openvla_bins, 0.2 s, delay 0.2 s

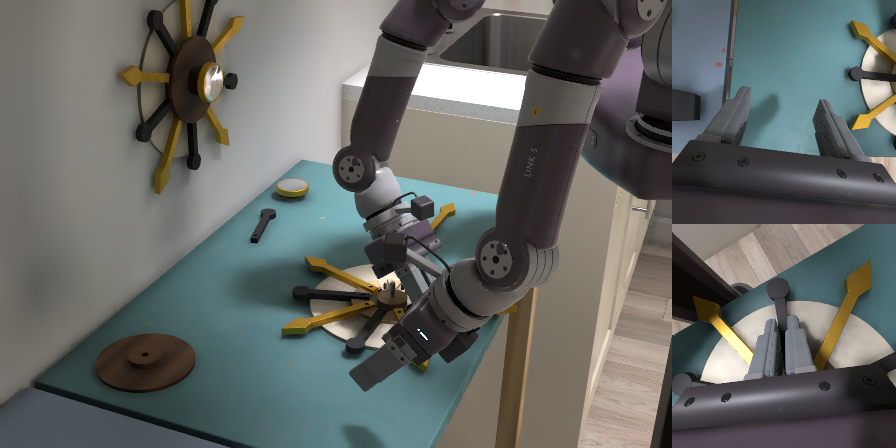R 137 118 1339, 46 89 -5, -69 32 -65, 11. L 51 151 1093, -57 53 63, 49 -39 78, 70. Base. Camera 1550, 1 -89 -45

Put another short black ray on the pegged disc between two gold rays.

128 128 128 128 128 128 70 128 128 128 128 128 128 189 128 128 128
